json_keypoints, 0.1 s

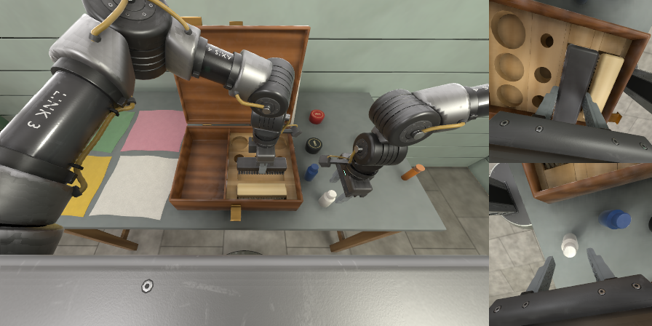R 359 -285 109, 0 0 -100, 100 0 0, 58. L 442 -56 131, 0 0 -100, -100 1 0, 43. Base. Head 0 57. Camera 120 0 633, 54 0 -84, 0 -100 0
{"right": {"points": [359.0, -285.6, 229.2, 319.7, -285.3, 109.2, 398.2, -285.7, 109.2]}, "left": {"points": [441.7, -55.9, 250.9, 410.1, -56.0, 130.9, 473.4, -56.5, 130.9]}, "base": [0.0, 0.0, 0.000], "head": [0.001, 0.999]}

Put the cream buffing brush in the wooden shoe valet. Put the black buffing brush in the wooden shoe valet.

{"right": {"points": [358.0, -284.3, 221.0, 319.6, -284.0, 101.0, 396.5, -284.4, 101.0]}, "left": {"points": [441.8, -56.3, 238.0, 415.1, -56.5, 118.0, 468.5, -56.9, 118.0]}}
